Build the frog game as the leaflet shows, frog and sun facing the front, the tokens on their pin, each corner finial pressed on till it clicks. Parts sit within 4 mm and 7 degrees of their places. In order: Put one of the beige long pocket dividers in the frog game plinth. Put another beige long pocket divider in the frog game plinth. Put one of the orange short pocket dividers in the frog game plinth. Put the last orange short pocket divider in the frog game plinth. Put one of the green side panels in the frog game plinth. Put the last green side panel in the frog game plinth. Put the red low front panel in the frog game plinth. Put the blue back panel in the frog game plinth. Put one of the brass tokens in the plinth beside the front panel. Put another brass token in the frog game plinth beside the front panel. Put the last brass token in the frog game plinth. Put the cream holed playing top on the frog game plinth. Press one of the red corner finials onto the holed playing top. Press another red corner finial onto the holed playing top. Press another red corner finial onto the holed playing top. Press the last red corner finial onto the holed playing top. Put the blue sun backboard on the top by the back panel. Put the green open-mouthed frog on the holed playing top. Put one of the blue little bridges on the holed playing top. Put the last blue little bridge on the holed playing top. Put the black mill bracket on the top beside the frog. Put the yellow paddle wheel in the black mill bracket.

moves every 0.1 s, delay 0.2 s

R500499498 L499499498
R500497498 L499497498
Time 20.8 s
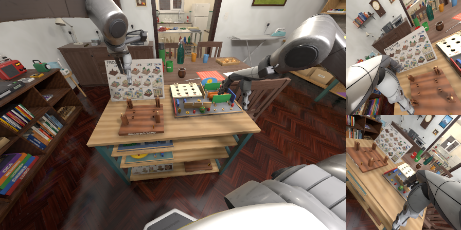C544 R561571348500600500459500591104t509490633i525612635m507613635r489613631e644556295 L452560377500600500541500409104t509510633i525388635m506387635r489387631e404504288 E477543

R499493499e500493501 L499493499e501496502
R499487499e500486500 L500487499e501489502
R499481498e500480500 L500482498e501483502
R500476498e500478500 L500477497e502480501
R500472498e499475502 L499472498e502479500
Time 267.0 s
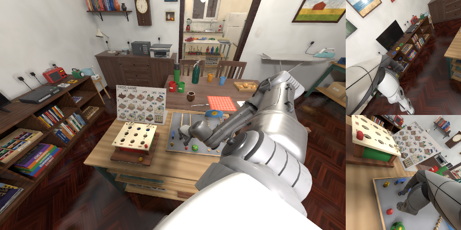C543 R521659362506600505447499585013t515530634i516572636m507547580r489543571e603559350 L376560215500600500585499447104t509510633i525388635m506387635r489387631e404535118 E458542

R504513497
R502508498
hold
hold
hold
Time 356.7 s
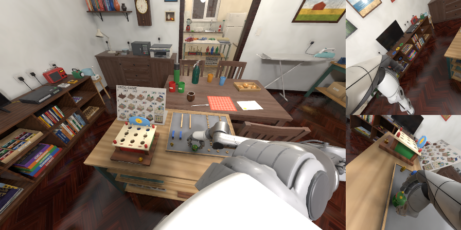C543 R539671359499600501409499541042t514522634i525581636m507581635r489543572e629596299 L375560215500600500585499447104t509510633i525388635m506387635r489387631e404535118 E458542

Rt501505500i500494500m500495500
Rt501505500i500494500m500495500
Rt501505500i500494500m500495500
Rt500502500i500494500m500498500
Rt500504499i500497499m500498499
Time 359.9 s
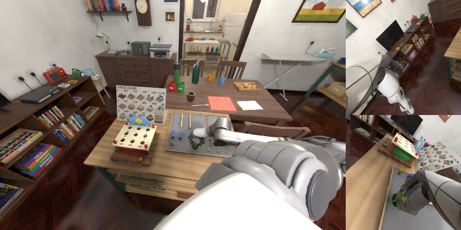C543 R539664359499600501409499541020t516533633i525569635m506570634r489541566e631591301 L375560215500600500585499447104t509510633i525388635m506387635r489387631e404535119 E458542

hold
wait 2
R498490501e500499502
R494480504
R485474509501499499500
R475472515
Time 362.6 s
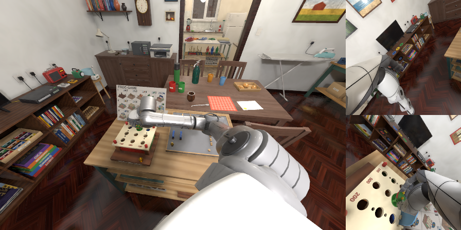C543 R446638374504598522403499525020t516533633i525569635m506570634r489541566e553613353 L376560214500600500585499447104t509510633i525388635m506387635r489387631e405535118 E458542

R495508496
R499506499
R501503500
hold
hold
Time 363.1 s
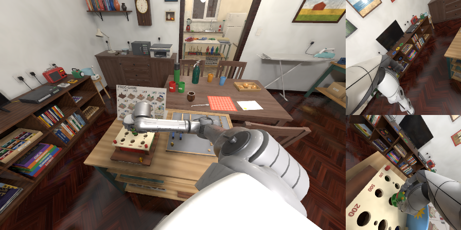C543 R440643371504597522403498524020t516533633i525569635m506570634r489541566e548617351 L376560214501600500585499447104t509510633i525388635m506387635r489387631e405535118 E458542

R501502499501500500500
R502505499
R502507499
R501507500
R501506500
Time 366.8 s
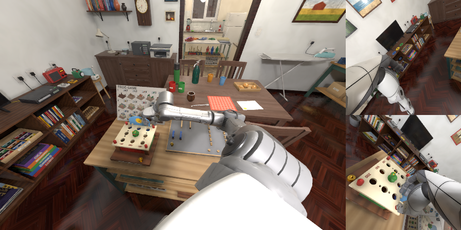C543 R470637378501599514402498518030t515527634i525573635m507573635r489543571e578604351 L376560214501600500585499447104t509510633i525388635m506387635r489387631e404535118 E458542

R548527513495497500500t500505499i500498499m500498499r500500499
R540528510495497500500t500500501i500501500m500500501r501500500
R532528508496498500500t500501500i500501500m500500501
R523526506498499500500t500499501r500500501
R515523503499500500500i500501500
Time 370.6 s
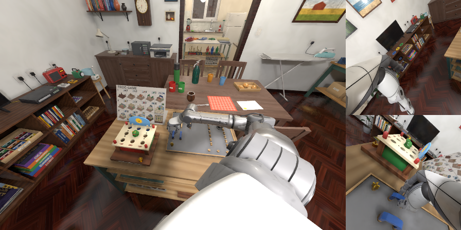C543 R502669387500600501401500512009t516537634i525563636m507563636r489544566e600600340 L376560214500600500585499447104t509510633i525388635m506387635r489387631e404535118 E458542

hold
Rr500499501
Rm499493497r500499501
Rr500499501
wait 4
R501496499
R501492499
R500486499
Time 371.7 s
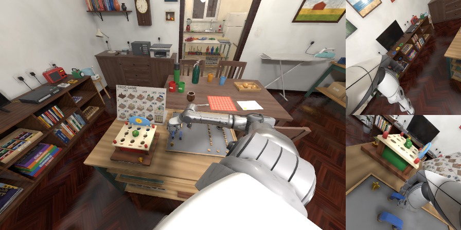C543 R503669387500600501401500512009t516537634i525563636m507562635r489540567e600600340 L376560214500600500585499447104t509510633i525388635m506387635r489387631e404535118 E458542

R500483500e502494502
R500485500e501495502
R501490499e500496502
hold
hold
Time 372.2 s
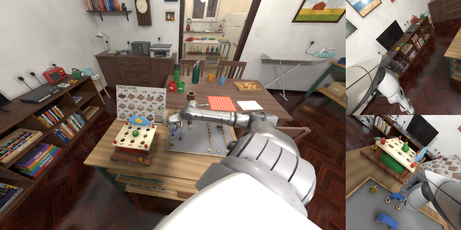C543 R502662387500600501401500512009t516537634i525563636m507562635r489540567e601598341 L376560214500600500585499447104t509510633i525388635m506387635r489387631e404535118 E458542

hold
hold
R499488499
R495477497
R485468493
R474465489
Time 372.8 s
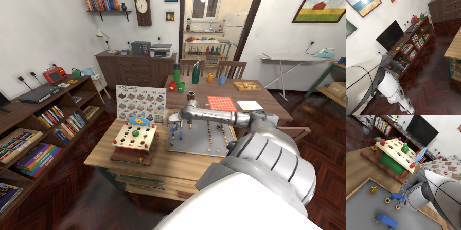C543 R502660387500600501401500512009t516537634i525563636m507562635r489540567e601596341 L376560214500600500585499447104t509510633i525388635m506387635r489387631e404535118 E458542

R463466485499499500500
R454471482
R452477481500499500500
R454483481500499500500
R457489483
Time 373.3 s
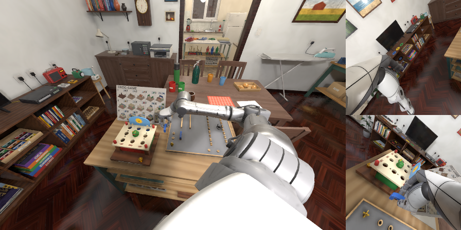C543 R486643381500600500401500511009t516537634i525563636m507562635r489540567e593595348 L376560215500600500585499447104t509510633i525388635m506387635r489387631e404535118 E458542

R462494484
R468498486500499501500
R473502488
R479506491
R485508494
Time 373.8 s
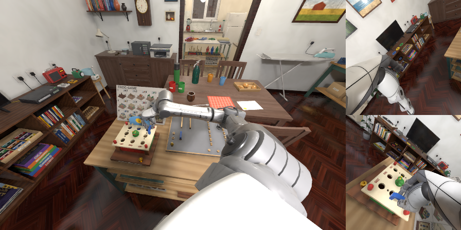C543 R464638372501600500400501510009t516537634i525563636m507562635r489540567e574603355 L376560214500600500585499447104t509510633i525388635m506387635r489387631e405535118 E458542

R493508496
R497505498
R500503499
hold
hold
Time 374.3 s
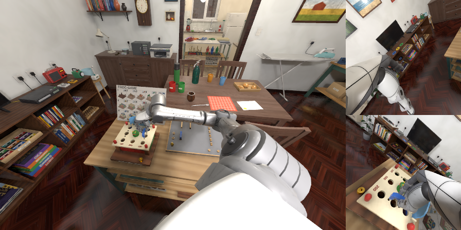C543 R456642369500600500400500510009t516537634i525563636m507562635r489540567e567607354 L376560214500600500585499447104t509510633i525388635m506387635r489387631e405535118 E458542

hold
R502503500
R502507500500500499500
R501508500
R501508500
R501506499
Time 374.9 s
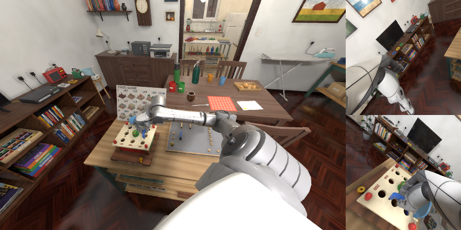C543 R456644369501600500400501510009t516537634i525563636m507562635r489540567e567608354 L376560214500600500585499447104t509510633i525388635m506387635r489387631e405535118 E458542

R501504499
hold
hold
hold
Rt501507498i499496499m500496499r500499501
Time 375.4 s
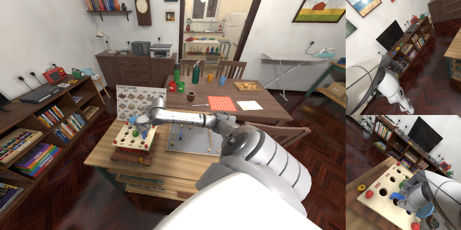C543 R456647369501600500400501510009t516537634i525563636m507562635r489540567e567609353 L376560214500600500585499447104t509510633i525388635m506387635r489387631e405535118 E458542

Rt500501500i500499500m500499500r500500501
Rt500499500i500501500m500501500r500501500
Rr500501499
R501500500t500500499i500501500m500501500
Rt500499500i500501500m500501500
Rt499495500i500506500m500506500
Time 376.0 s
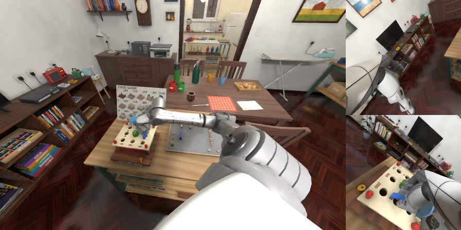C543 R456647369501600500400501510013t516535635i525564636m507564636r489541567e567609353 L376560214500600500585499447104t509510633i525388635m506387635r489387631e405535118 E458542

Rt499492500i500508499m500509499r500501502
Rt499495500r500502503
Rr500502504
Rm500501500
hold
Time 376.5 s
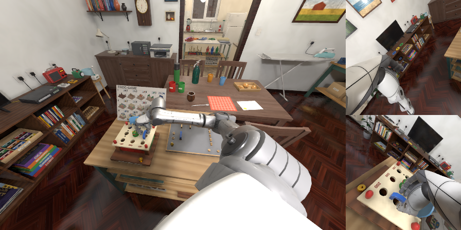C543 R456648369501600500400501510028t515529634i525572635m507573635r489542569e567609353 L376560214500600500585499447104t509510633i525388635m506387635r489387631e405535118 E458542

hold
hold
R504491500
R508482501
R519479504
R531481508e527484500
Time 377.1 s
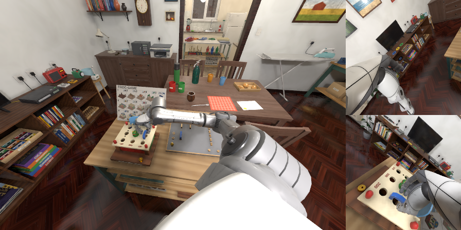C543 R457646369501600500400501510028t515529634i525573635m507573635r489543571e567609353 L376560214501600500585499447104t509510633i525388635m506387635r489387631e405535118 E458542

R543487511e537482495
R551494513
R553501514500501500500
R553507514
R552512513
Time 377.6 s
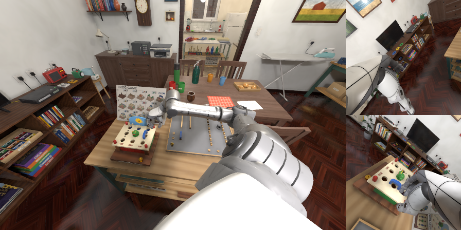C543 R478638375501600501400501510028t515529634i525573635m507573635r489543571e584599352 L376560214501600500585499447104t509510633i525388635m506387635r489387631e404535118 E458542

R551516513499500500500
R548520512
R545523512500500500500
R537525510
R529525507
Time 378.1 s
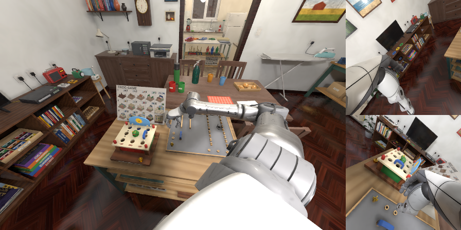C543 R504647382500600500401500510028t515529634i525573635m507573635r489543571e605587342 L376560214501600500585499447104t509510633i525388635m506387635r489387631e404535118 E458542

R519524504
R512522502
R506516500
R503510499
R501504500
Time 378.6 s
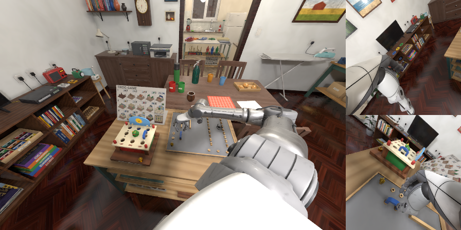C543 R516660386500600500401500510028t515529634i525573635m507573635r489543571e610587337 L375560215500600500585499447104t509510633i525388635m506387635r489387631e404535118 E458542

hold
R500499499
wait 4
R500499499
hold
hold
R500506499500501500500
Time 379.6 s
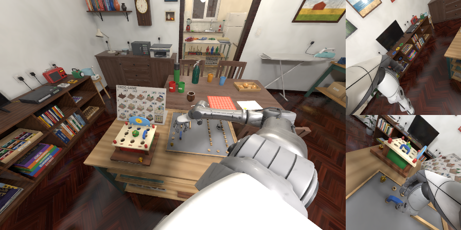C543 R516662386500600500401500510028t515529634i525573635m507573635r489543571e610589337 L376560215500600500585499447104t509510633i525388635m506387635r489387631e404535118 E458542

R499512499500502500500
R500513499
R500511500
R500508499
R501505499
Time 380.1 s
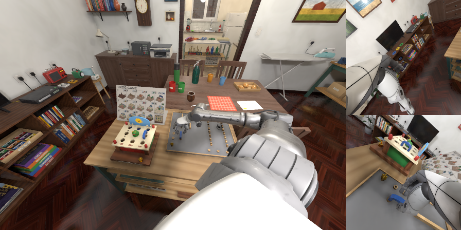C543 R516667386500600500401500512028t515529634i525573635m507573635r489543571e609592336 L376560215500600500585499447104t509510633i525388635m506387635r489387631e404535118 E458542

R501502499
hold
hold
Rt500503500i500499500m500499500
Rt501506500i500496500m500495500
hold
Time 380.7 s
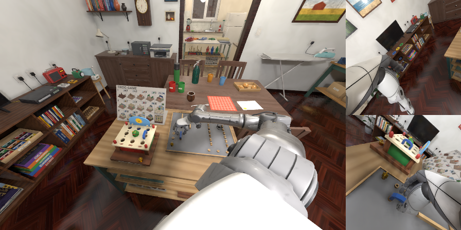C543 R516669386500600500401500512028t515529634i525573635m507573635r489543571e609594335 L376560215500600500585499447104t509510633i525388635m506387635r489387631e404535118 E458542

Rt501505500i500496500m500495500
Rt501505500i500496500m500495500
Rt501505500i500496500m500495500
Rt501505500i500496500m500495500
Rt500500499i500496500m500500499
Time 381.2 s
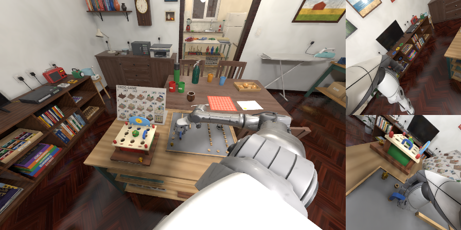C543 R516669386500600500401500512013t516537635i525567635m507566635r489543571e609594335 L376560215500600500585499447104t509510633i525388635m506387635r489387631e404535118 E458542

Rt500503499i500499500m500499499
Rt501509497i499498499m500496498r500501499
Rt502514496i499497498m499494498r500500497
Rt502516495i499494498m499492497r500500497
Rt501515495r500500497
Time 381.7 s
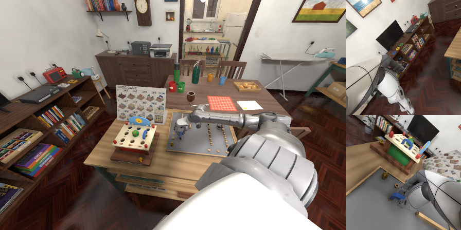C543 R516669386500600500401500512011t516538634i525565635m507565635r489544570e609594335 L376560215500600500585499447104t509510633i525388635m506387635r489387631e404535118 E458542

Rt501514495r500500497
Rt501514495r500500497
Rt501514496r500500497
Rt501514496r500501497
Rr499498501
